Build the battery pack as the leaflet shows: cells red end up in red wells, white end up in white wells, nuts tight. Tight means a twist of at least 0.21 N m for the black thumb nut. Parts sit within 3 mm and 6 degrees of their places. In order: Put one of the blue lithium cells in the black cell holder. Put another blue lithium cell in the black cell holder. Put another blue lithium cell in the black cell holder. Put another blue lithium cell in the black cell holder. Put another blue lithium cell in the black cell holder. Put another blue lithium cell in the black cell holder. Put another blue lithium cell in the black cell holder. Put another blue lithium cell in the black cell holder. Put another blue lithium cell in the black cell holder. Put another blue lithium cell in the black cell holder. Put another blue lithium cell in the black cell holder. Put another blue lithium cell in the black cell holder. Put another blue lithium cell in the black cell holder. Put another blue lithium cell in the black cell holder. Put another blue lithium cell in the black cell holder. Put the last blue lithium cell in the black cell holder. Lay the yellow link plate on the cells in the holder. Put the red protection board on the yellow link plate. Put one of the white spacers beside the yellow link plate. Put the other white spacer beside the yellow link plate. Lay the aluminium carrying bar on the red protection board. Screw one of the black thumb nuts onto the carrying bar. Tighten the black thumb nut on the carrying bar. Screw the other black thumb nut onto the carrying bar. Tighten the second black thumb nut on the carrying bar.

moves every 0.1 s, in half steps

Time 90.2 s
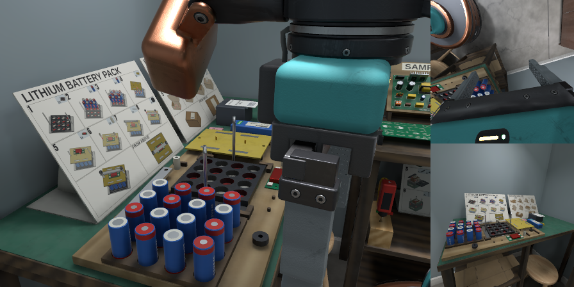C522 R518539298500600500455500411110

R503498501
E509510
E531534
E562568
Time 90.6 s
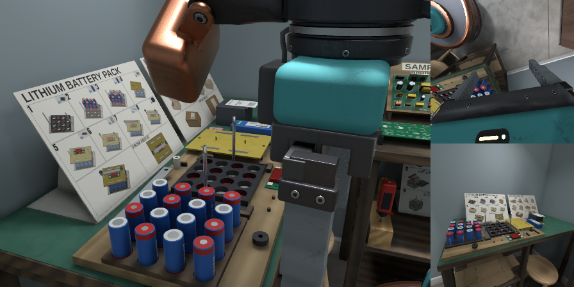C522 R518539298500600500455500411110

E592600
E613623
E619630
E611621
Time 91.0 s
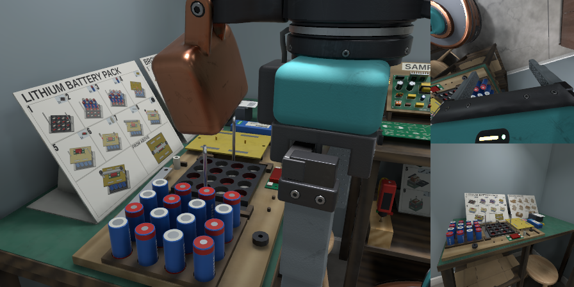C522 R518539298500600500455500411110

E587595
E554559
hold
hold
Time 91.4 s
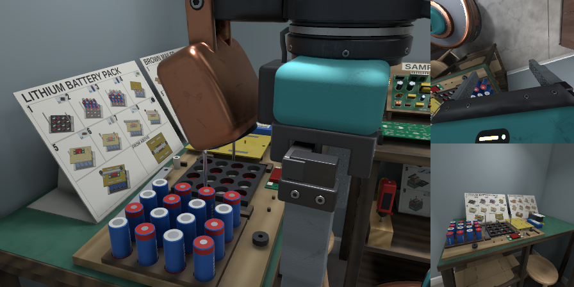C522 R518539298500600500455500411110

hold
hold
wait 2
R494504523500508500493
R483512547500516500481
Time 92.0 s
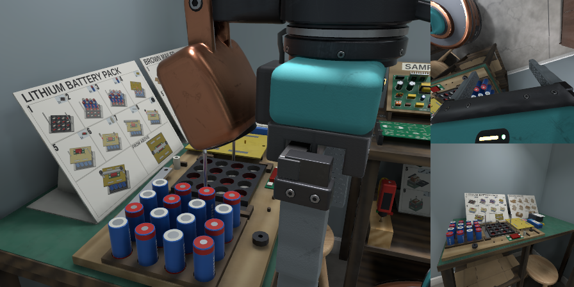C522 R518540300500600500453500412110

R471522575500526500500
R463530595500532500469
R457534607501536502500
R455536612501538502481
